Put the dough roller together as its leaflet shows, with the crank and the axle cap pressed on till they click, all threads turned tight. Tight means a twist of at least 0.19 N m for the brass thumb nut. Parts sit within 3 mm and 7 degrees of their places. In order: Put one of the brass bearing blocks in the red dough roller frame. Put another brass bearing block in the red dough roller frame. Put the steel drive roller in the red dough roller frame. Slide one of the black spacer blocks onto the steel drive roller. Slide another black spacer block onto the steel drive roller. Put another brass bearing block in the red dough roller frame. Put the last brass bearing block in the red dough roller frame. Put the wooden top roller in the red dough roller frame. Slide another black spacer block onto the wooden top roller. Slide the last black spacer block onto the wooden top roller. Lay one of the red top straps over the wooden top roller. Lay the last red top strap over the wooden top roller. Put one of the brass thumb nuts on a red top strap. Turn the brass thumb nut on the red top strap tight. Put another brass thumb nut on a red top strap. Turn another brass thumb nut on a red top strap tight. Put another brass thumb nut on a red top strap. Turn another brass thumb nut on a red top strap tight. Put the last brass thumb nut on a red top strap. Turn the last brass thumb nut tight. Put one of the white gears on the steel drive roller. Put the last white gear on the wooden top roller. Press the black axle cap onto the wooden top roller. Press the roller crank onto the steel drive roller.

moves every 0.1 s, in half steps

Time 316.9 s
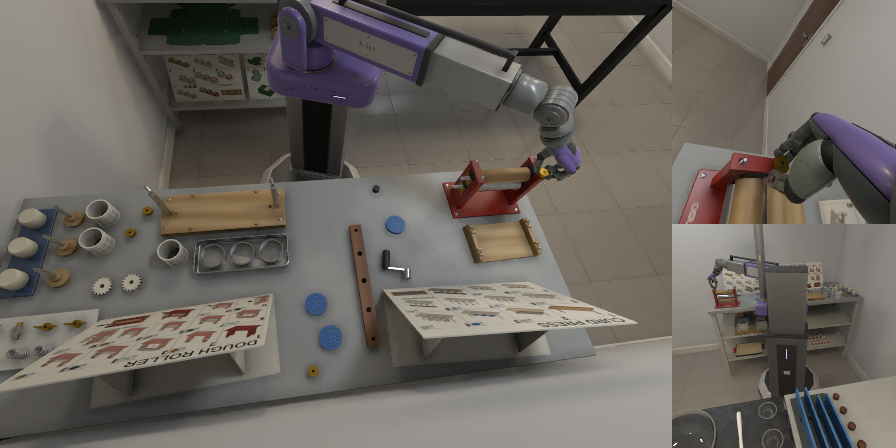C565 R647668370500600500594500466017t516529622i524560622m505561623r492530574l483531565e598620389

Rr500499496l501499496
Rr500499496l501499496
Rr500499496l501500497
R498498500500504500500r500499496l501500498
R498498500500530500500r500499496l500500498
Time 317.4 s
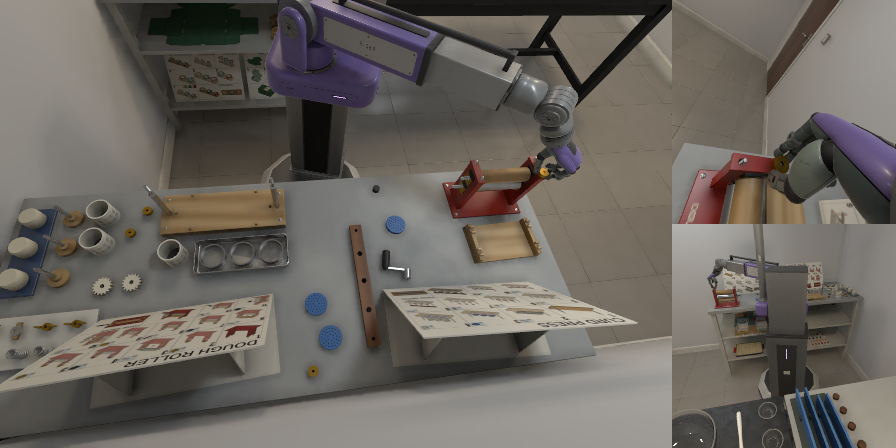C565 R647668370500600500594500465017t516529622i524560622m505561623r492528569l484530560e598619389

R498498500500556500500
R496498497498570500500m500490495r500500496l500501499
R496498497498568500500
R496496497498544500500t507520493i498494498m500488494l500501499
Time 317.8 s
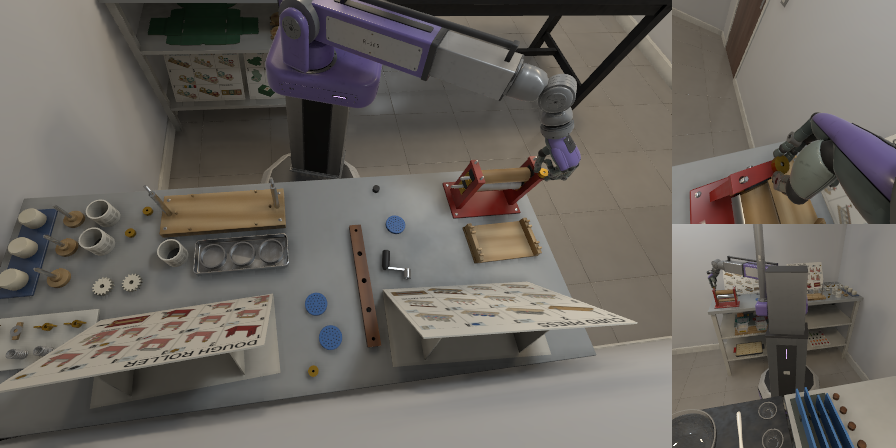C565 R647668370500600500570500429016t510530621i524559622m506563623r492528566l483530558e602620399

hold
R496496497500504500500t511522492i498493498m499486494r500501497
Rt512525490i498492497m499484493
Rt512528488i497490497m499483492
